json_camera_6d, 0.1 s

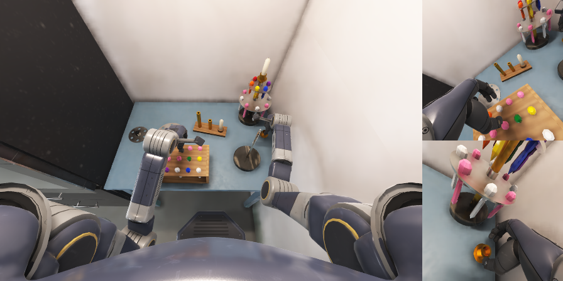R 313 -65 876, -1 51 86, 34 -81 49, 42, tips 15 18 124, 24 76 126, 6 75 125, -10 40 66, -21 39 60. L -119 15 647, 1 51 86, 0 86 -51, 40, tips 15 -19 125, 24 -74 125, 6 -74 125, -10 -40 66, -21 -39 59. Base. Head 0 59. Camera 786, 0 -52 -86
{"right": {"position": [0.313, -0.065, 0.876], "rotation": [-0.942, -0.291, 0.167, 0.336, -0.807, 0.486], "gripper": 0.042, "thumb": [0.015, 0.018, 0.124], "index": [0.024, 0.076, 0.126], "middle": [0.006, 0.075, 0.125], "ring": [-0.010, 0.040, 0.066], "little": [-0.021, 0.039, 0.060]}, "left": {"position": [-0.119, 0.015, 0.647], "rotation": [1.000, -0.005, -0.009, 0.000, 0.859, -0.512], "gripper": 0.040, "thumb": [0.015, -0.019, 0.125], "index": [0.024, -0.074, 0.125], "middle": [0.006, -0.074, 0.125], "ring": [-0.010, -0.040, 0.066], "little": [-0.021, -0.039, 0.059]}, "base": [0.000, 0.000, 0.000], "head": [0.000, 1.028]}

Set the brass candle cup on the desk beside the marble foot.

{"right": {"position": [0.313, -0.054, 0.888], "rotation": [-0.942, -0.291, 0.167, 0.335, -0.807, 0.486], "gripper": 0.043, "thumb": [0.015, 0.018, 0.125], "index": [0.024, 0.076, 0.126], "middle": [0.006, 0.075, 0.125], "ring": [-0.010, 0.040, 0.066], "little": [-0.021, 0.040, 0.060]}, "left": {"position": [-0.119, 0.015, 0.647], "rotation": [1.000, -0.005, -0.009, 0.000, 0.859, -0.511], "gripper": 0.040, "thumb": [0.015, -0.019, 0.124], "index": [0.024, -0.074, 0.125], "middle": [0.006, -0.074, 0.125], "ring": [-0.010, -0.040, 0.066], "little": [-0.021, -0.039, 0.059]}, "base": [0.000, 0.000, 0.000], "head": [0.000, 1.027]}
